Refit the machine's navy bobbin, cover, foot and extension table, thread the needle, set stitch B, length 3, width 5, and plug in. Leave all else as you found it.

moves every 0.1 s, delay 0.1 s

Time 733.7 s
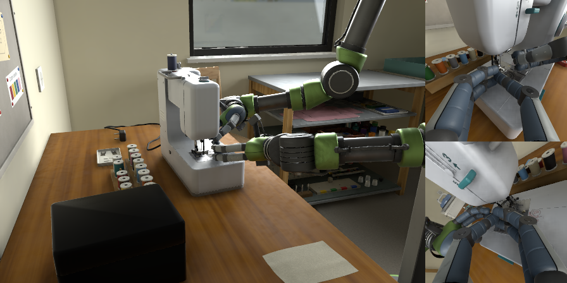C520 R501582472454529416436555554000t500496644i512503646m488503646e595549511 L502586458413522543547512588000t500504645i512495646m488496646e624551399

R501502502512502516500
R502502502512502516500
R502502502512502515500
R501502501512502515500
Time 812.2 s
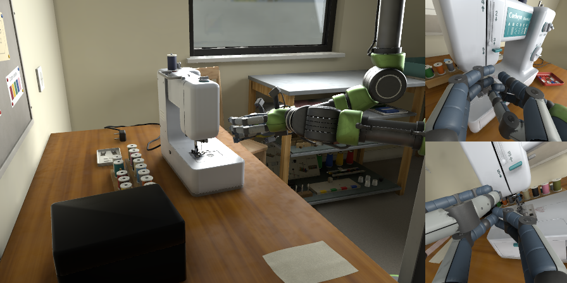C520 R516579470423501436440534573000t500495644i512502646m488503646e626551504 L514570470407517534534500594009t500514646i512487646m488488647e636551396

R501501508503499501500 L503498494t500503500i500497500m500497500
R502501509505499502500 L504499493t500508500i500492500m500492500
R502502511507498504500 L504499492t500503500i500497500m500497500
R502503513509498505500 L505501491t500507500i500493500m500492500
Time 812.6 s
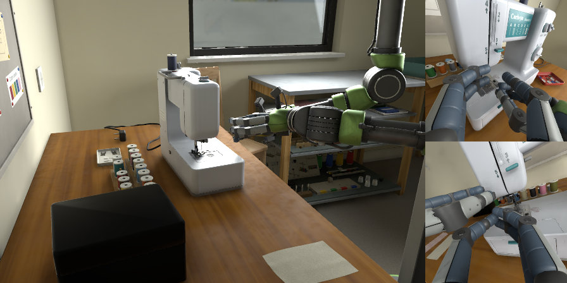C520 R516580473423502436439530573000t500495644i512502646m488503646e626551504 L515570468407517533534500594022t500520646i512481647m488481647e638551395

R502503514509498505500i500495497 L505501490t500503500i500497500m500497500
R502503514509498505500 L505502490t500507500i500493500m500493500
R502503513509497505500 L505501491
R501503510507498504500 L504501493
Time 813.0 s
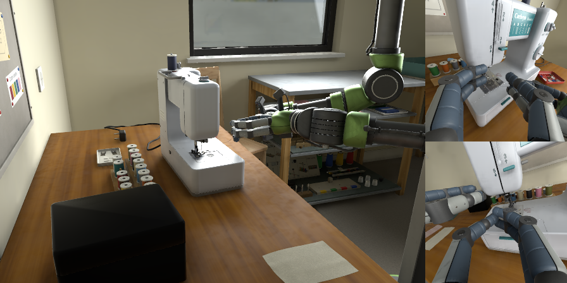C520 R516581477425504434436521574000t500495644i512502646m488503646e624551504 L516570465407517533534500594032t500525646i512476647m488476647e640551395

hold
hold
hold
hold
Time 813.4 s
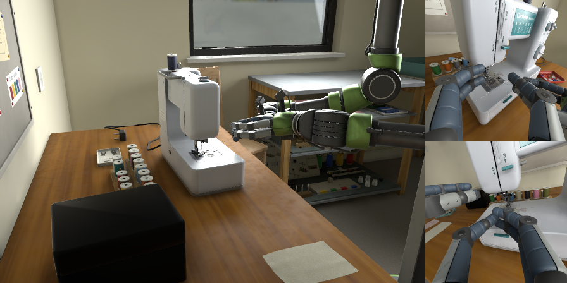C520 R516582479426506433435514574000t500496644i512503646m488503646e623551504 L516571464407517533534500594040t500529646i512472647m488472647e641551394

hold
Rt500504499i500496499m500497499
Rt500501500i500499500m500499500
hold
Rm500499499
Rm500499499
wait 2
R501499501500500504500
R501499502499500508500t500500499i500500499m500499500
R501499503499500511500t500496500i500505499m500504500
R501499503498500512500t500493501i500508500m500507501
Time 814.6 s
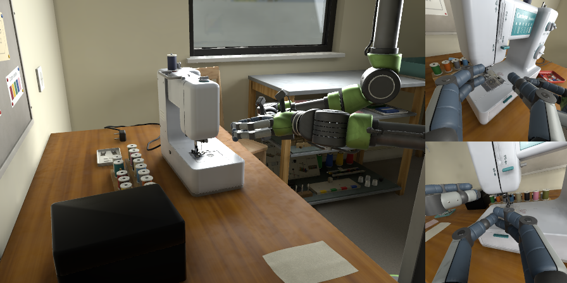C520 R516582479425503433434512574000t500495645i512504647m488504646e623551504 L516571464407517533534500594040t500529646i512472647m488472647e641551394

R502499502499500511500t500493501m500507500
R503499502499500511500i500505501
R503499501499500510500
R503499501499501510500
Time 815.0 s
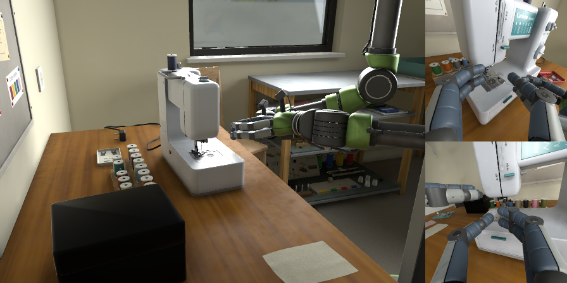C520 R517581480426492433433504574007t500487645i512511647m488511646e621551505 L516571464407517533534500594040t500529646i512472647m488472647e641551394

hold
R502499500
R502499500500500502500
hold
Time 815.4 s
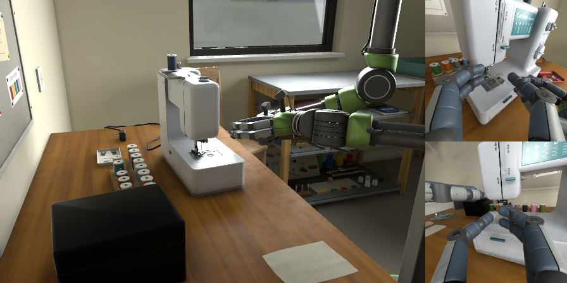C520 R517581481426486434433500575007t500487645i512512647m488512646e620551505 L516571464407517533534500594040t500529646i512472647m488472647e641551394

hold
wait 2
R501500500500497500500
R502500501500495500500
R502499501500493500500
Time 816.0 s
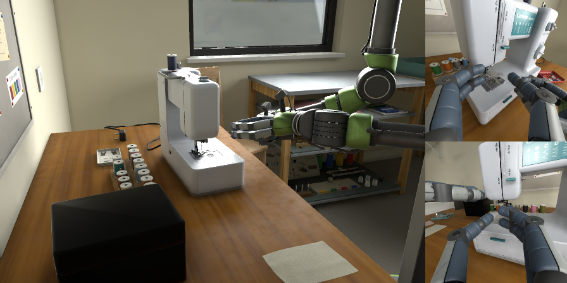C520 R518581481427486433433500574008t500487645i512512647m488512646e620551505 L516571464407517533534500594040t500529646i512472647m488472647e641551394

R503499501500492500500
R502499501500491500500
R502499501500491500500
R502499501
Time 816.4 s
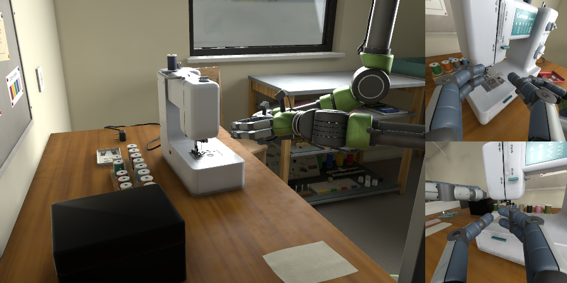C520 R518581481432486428427500569008t500487645i512512647m488512646e616551506 L516571464407517533534500594040t500529646i512472647m488472647e641551394

hold
hold
hold
hold
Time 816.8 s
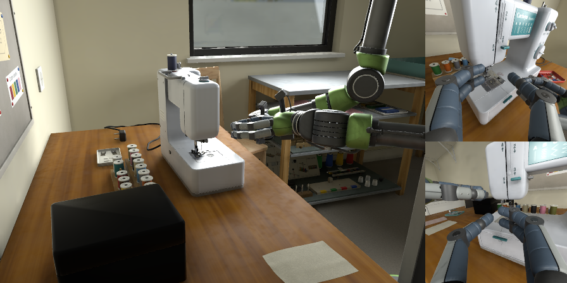C520 R518581481436486424424500565008t500487645i512512647m488512646e613551507 L516571464407517533534500594040t500529646i512472647m488472647e641551394

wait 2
R504499504503503498500t500498500i500502500m500503500 L499504501500499500500t500497499i500502499m500502499
R507499508505506496500t500496500i500505500m500505500 L497509502500498500500t500494498i500504499m500505499
R509499512507509494500t500496500 L495514503500497500500t500498500i500501500m500501500
R510498513507510493500t500496500i500504500m500504500 L494516504500497500500t500497500i500503500m500503500
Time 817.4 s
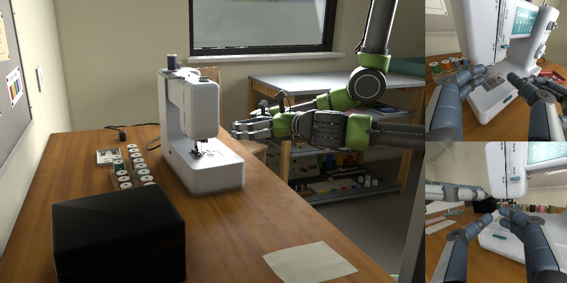C520 R519581482434489425425500566011t500485645i512513647m488514646e615551507 L516572464407517533533500594035t500527645i512474646m488474646e640551394

R510498514507511493500t500497500i500503500m500503500 L494516504500497501500t500501500i500500501m500500501
R510498513507511493500 L494516504500497501500t500497500i500503500m500503500
R507498510505508495500 L494516505500497501500t500500501i500499500m500501500
Rt500499500i500501500 L493516505t500497499i500502499m500503499
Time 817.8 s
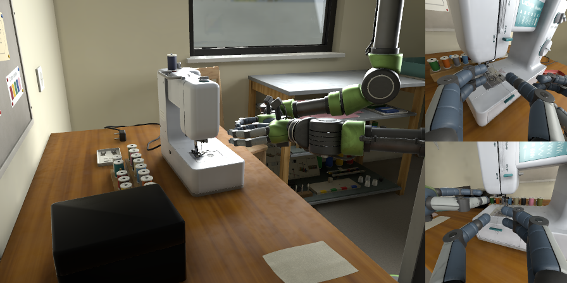C520 R522581486426500433433500574019t500481645i512518647m488518646e624551503 L514577465406516530530500595032t500525645i512476646m488476647e638551395

L490516505501498501500t500499500i500502500m500502500
L486515506501498501500t500498500m500502500
L482514506501498501500
L481513507500498501500m500502500
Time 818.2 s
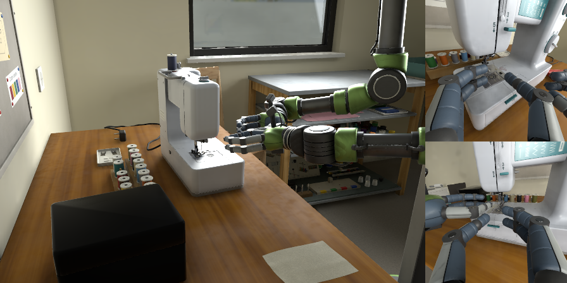C520 R522581488423503436436500577021t500480645i512518647m488518646e627551501 L511582467405515527528500596028t500523645i512477646m488478646e634551397

L481510507t500495499i500504499m500504499
L482507507t500499500i500501500m500501500
L483504507t500496499i500503499m500502499
L484501507t500501500i500500501m500500501
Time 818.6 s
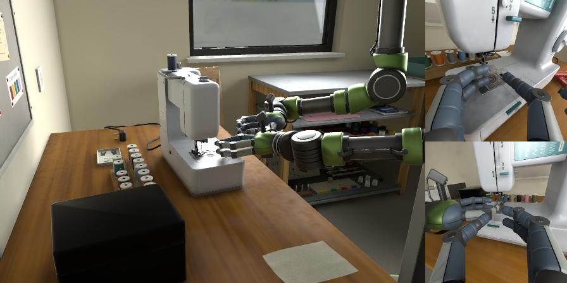C520 R522581488423503436436500577021t500480645i512519647m488518646e627551501 L505586469404514526526500597022t500520645i512480646m488481646e627551401

L486500507t500497500i500502500m500502500
L487499507t500498501i500503501m500503501
L489500506t500501500i500501500m500501500
L491499506t500497499i500503499m500503499
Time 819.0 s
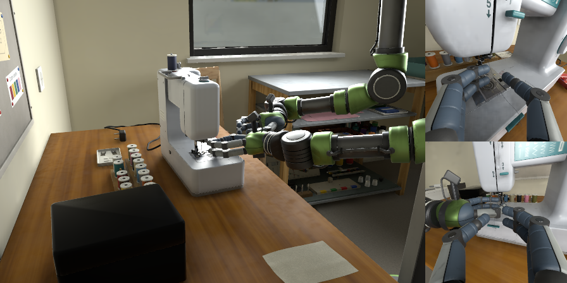C520 R522581488423503436436500577021t500480645i512519647m488518646e627551501 L500586471404514526526500597019t500518645i512481646m488482646e622550403

L495500504t500501500i500501500m500501500
L497499503t500497500i500502500m500502500
Lt500499501
L499499501t500497501i500504501m500504501
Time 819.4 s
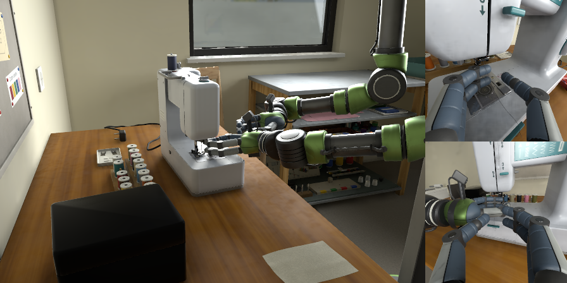C520 R522581488423503436436500577021t500480645i512519647m488518646e627551501 L497586473404515526526500597017t500517645i512483646m488484646e619550405

Lt500497501
Lt500499500i500501500m500501500
Lt500494498i500504498m500504498
Lt500497500i500504500m500503500
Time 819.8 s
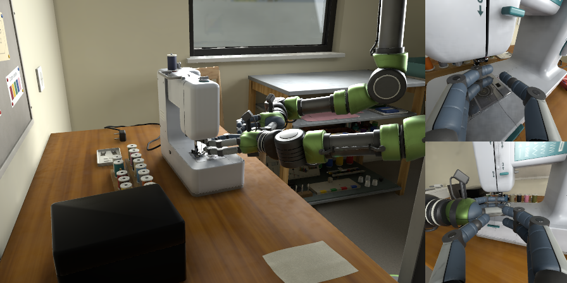C520 R522581488423503436436500577021t500480645i512519647m488518646e627551501 L497586473404515526526500597010t500514646i512486647m488487647e618550405

Lt500497499i500503499m500503499
Lt500500501i500501501m500501501
Lt500499500i500501500m500501500
Lt500496499i500503499m500503499
Lt500496500i500505500m500505500
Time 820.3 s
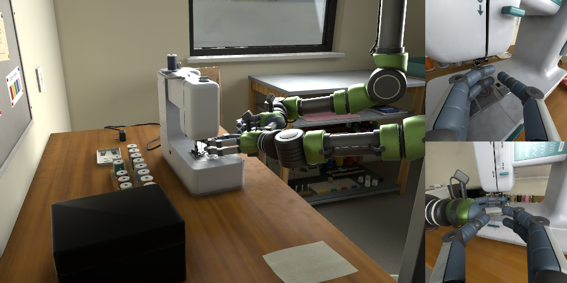C520 R522581488423503436436500577021t500480645i512519647m488518646e627551501 L497586473404515526526500597003t500511645i512490646m488490647e618550405

hold
L502499500t500497501i500503501m500503501
Lt500499500i500501500m500501500
L504498500t500495498i500504498m500504498
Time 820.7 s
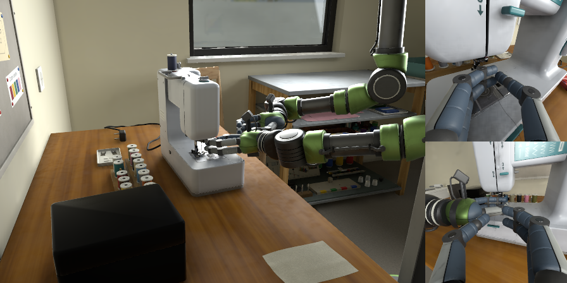C520 R522581488423503436436500577021t500480645i512519647m488518646e627551501 L497586473404515526526500597000t500506645i512494647m488495647e618550405

L507497499500501499500t500492496i500507497m500507497
L509496499m500507497
L510495499500502499500t500499500i500501500m500502500
L510493498t500499500m500501500
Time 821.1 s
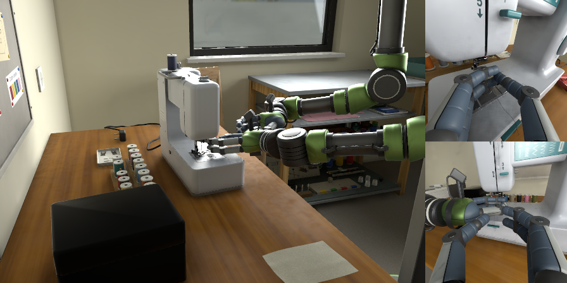C520 R522581488423503436436500577021t500480645i512519647m488518646e627551501 L498586473405515526527500596000t500504644i512496646m488497646e620550404

L510491497500502499500
L510490496m500502499
L511488496500502499500
L511489496
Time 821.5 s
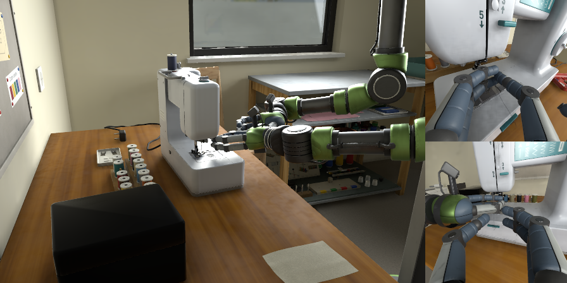C520 R522581488423503436436500577021t500480645i512519647m488518646e627551501 L501583473405516528528500596000t500505645i512496646m488496646e623550403

L511489496
L511488496499501499500
L511488496499502499500
L510488496
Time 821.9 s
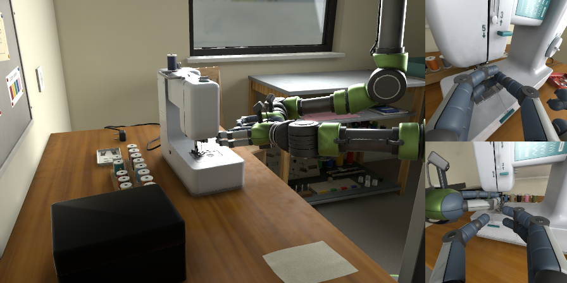C520 R522581488423503436436500577021t500480645i512519647m488518646e627551501 L505580471406518529530500595000t500505645i512496646m488496646e627551401

L508487496500502500500
L507487496
L507486495
L507486496500502501500
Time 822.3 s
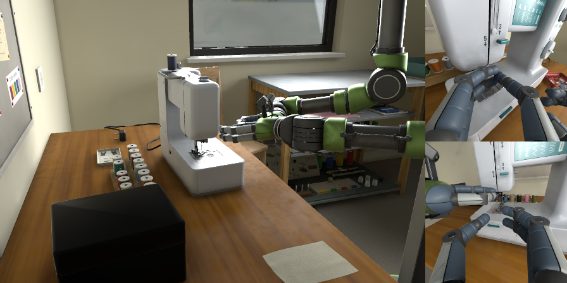C520 R522581488423503436436500577021t500480645i512519647m488518646e627551501 L507576470407518531532500595000t500505645i512496646m488496646e630551399

L507487496
L507487496500502500500
L506488496t500497499i500503499m500503499
L505490497500501500500t500494497i500505498m500505498
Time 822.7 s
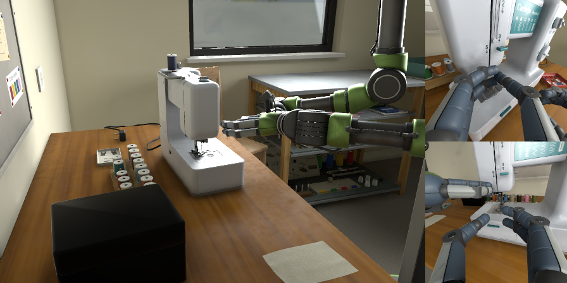C520 R522581488423503436436500577021t500480645i512519647m488518646e627551501 L509572469407518533533500594000t500505645i512496646m488496646e632551398

Lt500493496m500506497
Lt500494497
Lt500493497i500505497
Li500505498
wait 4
R500501495 L502501499501501502500
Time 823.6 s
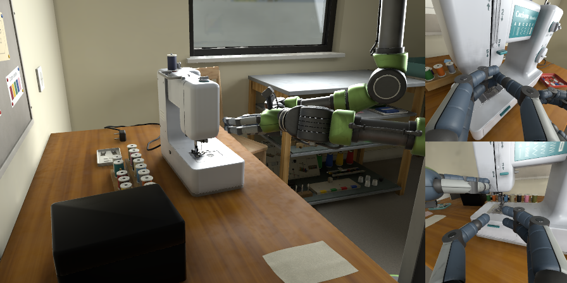C520 R522581488423503436436500577021t500480645i512519647m488518646e627551501 L510571469407518533534500594000t500503644i512496646m488497646e633551397

R499502490t500501500i500499500 L502503499502502503500
R498503486500500501500 L503505499502503504500
R498503484 L504505499502504505500
R498504484499500501500 L504505499502504505500
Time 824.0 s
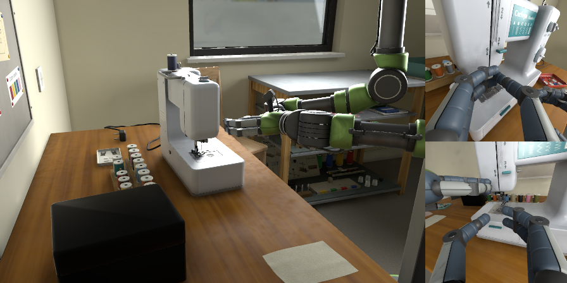C520 R522582485423503436436500577020t500481645i512518647m488518646e627551501 L510572469408515536536500593000t500503644i512496646m488497646e633551397

R498504483499500501500 L504506498502503505500
R498504484499500501500m500499500 L504505499502503505500
R497503483499500501500 L504505499502503504500
R497503484499500501500 L503503499
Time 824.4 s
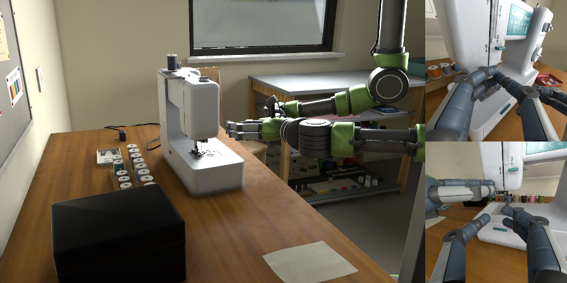C520 R521583480423501436436500577019t500481645i512518647m488518646e628551502 L511573468409509539539500592000t500503644i512496646m488497646e633551397

R497503484 L502502499501502502500
hold
R500501493
hold
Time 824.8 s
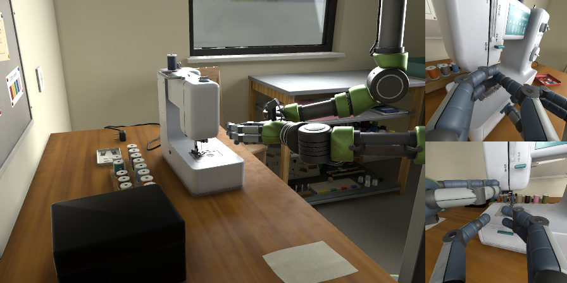C520 R520584476423500436436500577019t500481645i512518647m488517646e628551503 L511574468409507541541499591000t500503644i512496646m488497646e633551397

hold
hold
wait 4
R497498511500499500500t500502499i500498499m500499500 L502500502
R492496521501498499500t500505498i500496498m500497499 L502501503499499500500t500494498
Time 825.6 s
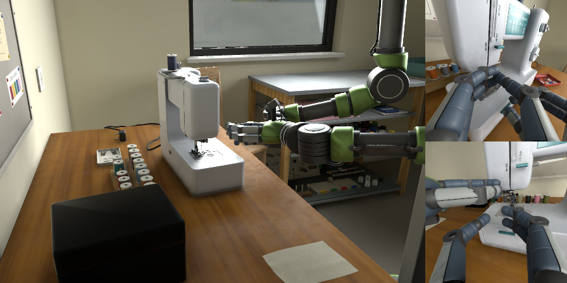C520 R520584475423500436436500577019t500481645i512518647m488517646e628551503 L511574468409507541541500591000t500503644i512496646m488497646e633551398

R489495530502497498500t500501500i500499500m500500501 L503502505t500497499i500502499m500502499
R487495534502497498500t500503500i500498500m500498500 L503503506t500503500i500498500m500498500
R487495535502497498500t500498501i500501501m500501501 L503506509500499500500t500508501i500493501m500493501
R487495535502497498500t500503499i500498499m500497499 L504509511500499500500t500506501i500495500m500495500
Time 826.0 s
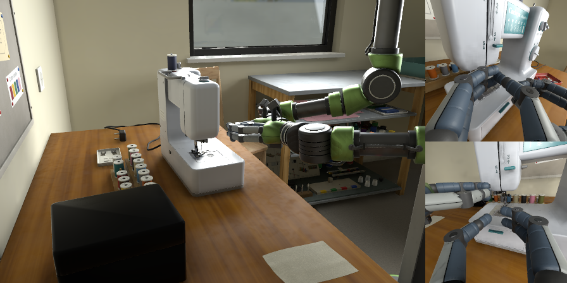C520 R517583483425502434434500575015t500484645i512516646m488516646e622551504 L512575469409507541541500591000t500504645i512496646m488496646e633551398

R488494535503497498500t500500501i500500501m500499500 L504512513500498500500t500507501i500494500m500493500
R489494533503497498500t500503499i500498499m500497499 L504512514500498500500i500496500
R492496524502498498500t500506498i500495499m500495499 L505513515500498500500t500504500i500496500m500496500
Rt500499501i500500501m500500501 L505513514500498500500t500502500
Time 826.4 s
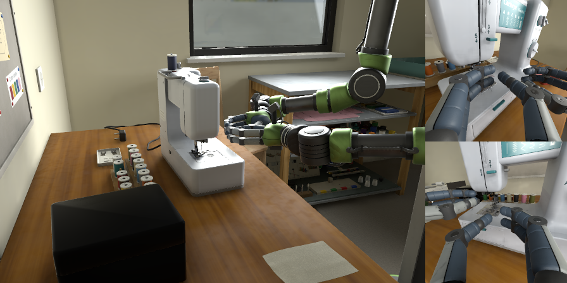C520 R513582494427506431431499573012t500485645i512515646m488514646e614551507 L513578473408507539539500592006t500512646i512489646m488489646e632551398

Ri500501501 L507513513500497499500
L509511512499497498500
Ri500501500m500501500 L511511512499497498500
L512509511499497497500
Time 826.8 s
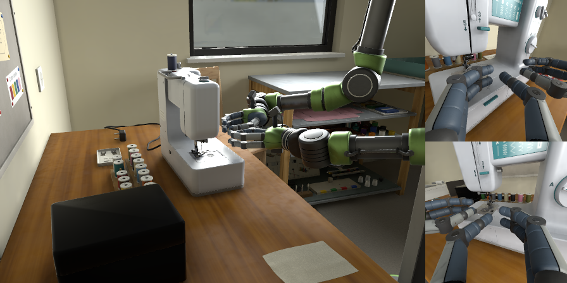C520 R512582497428507431431500572012t500485646i512514647m488514647e612551509 L514582477407508536537500593010t500514646i512487646m488487646e631551399

L512507509
L512504507499499497500
L511502505
L511501504499500498500
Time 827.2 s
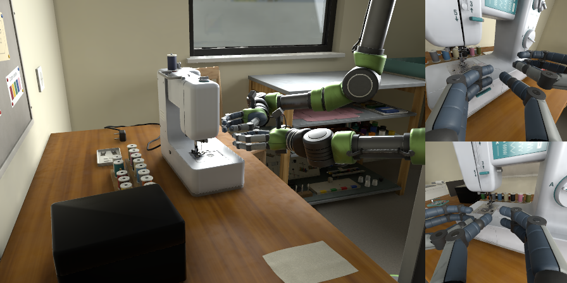C520 R512582497428507431431500572013t500484646i512514647m488514647e612551509 L518585481407511534534500594010t500514646i512487646m488487646e632551399

L511500503
L511500503499500498500
hold
hold
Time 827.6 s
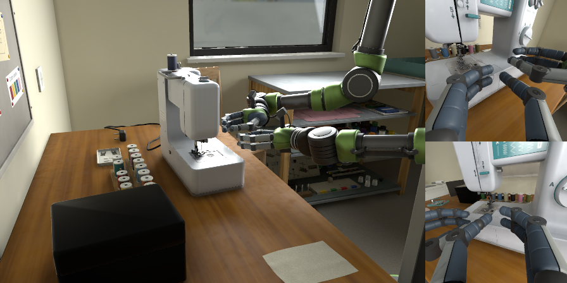C520 R512582497428507431431500572013t500484646i512514647m488514647e612551509 L521586482407513534534500594010t500514646i512487646m488487646e633551398

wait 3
L501499500
hold
hold
R500499501 L504501501
L507503501
